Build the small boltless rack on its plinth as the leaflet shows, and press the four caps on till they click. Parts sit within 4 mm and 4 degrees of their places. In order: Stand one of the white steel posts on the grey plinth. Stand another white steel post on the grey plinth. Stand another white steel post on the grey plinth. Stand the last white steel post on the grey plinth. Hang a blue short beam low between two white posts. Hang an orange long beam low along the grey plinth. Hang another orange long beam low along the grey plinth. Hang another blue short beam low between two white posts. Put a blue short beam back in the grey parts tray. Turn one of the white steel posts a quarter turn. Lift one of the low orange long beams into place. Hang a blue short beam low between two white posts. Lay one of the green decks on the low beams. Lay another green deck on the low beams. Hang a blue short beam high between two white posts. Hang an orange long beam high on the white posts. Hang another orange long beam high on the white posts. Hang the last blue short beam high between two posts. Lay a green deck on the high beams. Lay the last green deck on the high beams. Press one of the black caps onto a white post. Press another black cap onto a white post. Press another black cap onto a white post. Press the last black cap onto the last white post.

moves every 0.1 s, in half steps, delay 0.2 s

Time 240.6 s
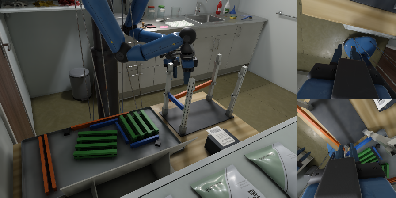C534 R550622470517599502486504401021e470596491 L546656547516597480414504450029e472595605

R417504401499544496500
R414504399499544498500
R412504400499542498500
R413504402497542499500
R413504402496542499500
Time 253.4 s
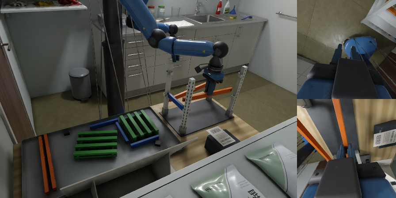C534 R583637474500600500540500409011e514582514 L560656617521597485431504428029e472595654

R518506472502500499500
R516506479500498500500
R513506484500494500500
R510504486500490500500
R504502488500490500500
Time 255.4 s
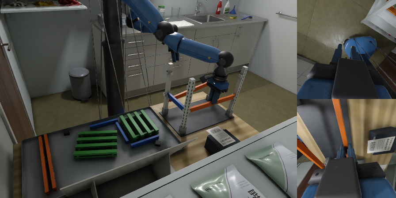C534 R588645466500600501547501412011e522571507 L560656617521597485431504428029e472595654

R500504500500500500510
hold
hold
hold
hold
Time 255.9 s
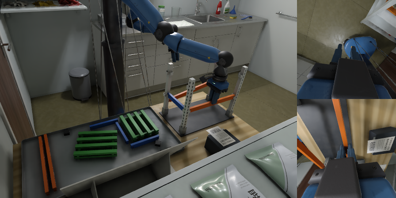C534 R588645466500600500547501412012e522571507 L559656618521597485431504428029e472595654

hold
R498494501
R498476501
R498456501
R497440492
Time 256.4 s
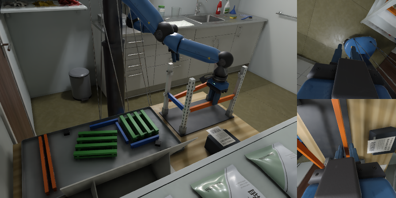C534 R588643466500600501547501412021e521572507 L560656617521597485431504428029e472595654

R490432478501502502500
R474446439499508503500
R455470401497514503497
R442490383498518501500
R434502379497520497500
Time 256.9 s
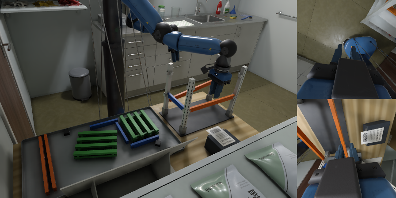C534 R584630457499600500544500410021e520571504 L560656618521597485431504428029e472595654

R425516387497520497500
R413528402496516499500
R399538426497508503500
R384548451496502508500
R376550469496496512500
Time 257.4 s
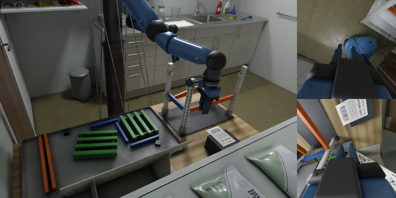C534 R560635426499600498528499404018e509566487 L560656617521597485431504428029e472595654

R372554483497492516500
R371556492498488518500
R371556496496486518500
R373556497494486517500
R377558500493486515500
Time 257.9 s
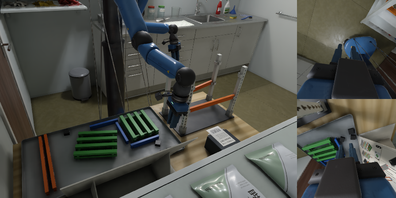C534 R528648421487599495535500406018e496579490 L560656617521597485431504428029e472595654

R390558502492486514500
R409556501494488513500
R445548501495492508500
R475540501
R492522501
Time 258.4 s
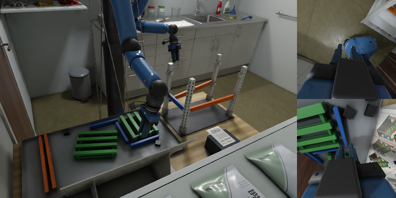C534 R499664421475596488546500411018e482591499 L559656617521597485431504428029e472595654

hold
hold
hold
hold
R500500500
hold
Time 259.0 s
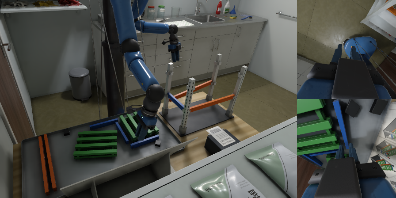C534 R497668421475596486547500412018e481591500 L560656617521597485431504428029e472595654

hold
hold
R502510499501500502500
R502520499
R501524502
R500524500
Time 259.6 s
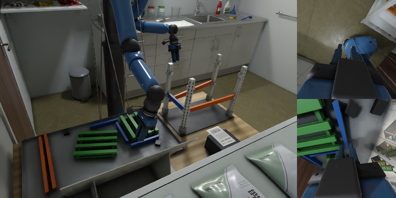C534 R498670421474596487547500412018e481590499 L560656617521597485431504428029e472595654

R500528500
R500530500
R500524500
R500514500500500500481
R500508500
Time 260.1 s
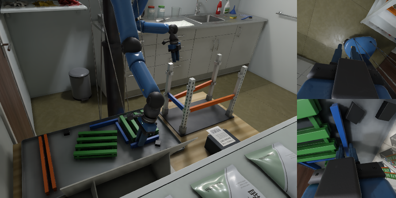C534 R498677421474596487547501411018e483588496 L560656617521597485431504428029e472595654

hold
hold
hold
hold
R500496500
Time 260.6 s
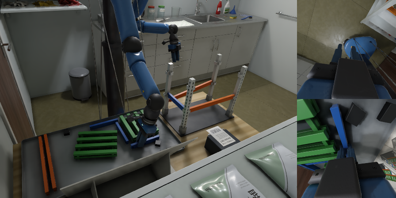C534 R498679421474596487547501411011e483587494 L560656617521597485431504428029e472595654

R500480500
R501458502
R501434502500498500500
R506418504500496500500
R523414521503488497500
R542418540507480491500
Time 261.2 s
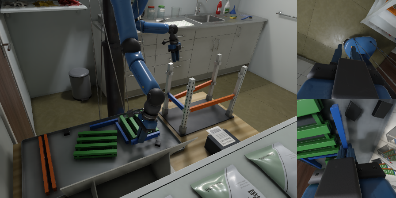C534 R498668421474596486548500412011e481592501 L560656617521597485431504428029e472595654

R560424559510470488500
R571426572510462486500
R578430580509456484500
R582432585506452483500
R585438588505450483500
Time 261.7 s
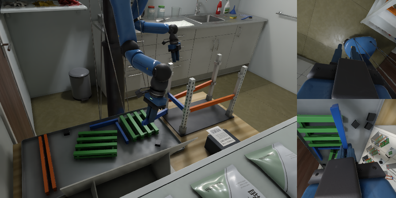C534 R513646435488598487569499427011e480598513 L560656617521597485431504428029e472595654

R590446589505450485500
R599458585505452490500
R606468580504454494500
R612480572504460501500
R618492566501468504500
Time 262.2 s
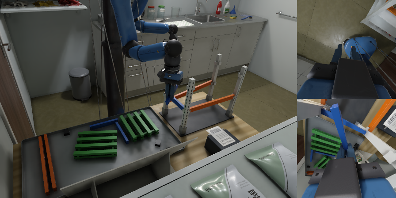C534 R535632456505599489592491461011e482599520 L559656617521597485431504428029e472595654

R622504560497472503500
R621512556492474501500
R620518554489472498500
R622520555486470497500
R622522553486468497500
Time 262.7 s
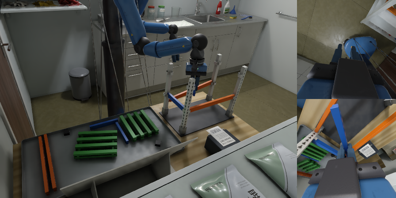C534 R566631474505599489599494491011e498594521 L560656617521597485431504428029e472595654

R619522552487466494500
R609522547488468491500
R595520540488470491500
R570514528491476493500
R545508518493484494500
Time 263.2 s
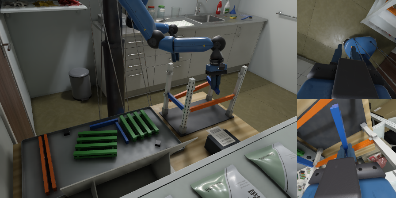C534 R598637488513597479597491521011e515585526 L560656617521597485431504428029e472595654

R521502510
hold
R500498500
hold
hold
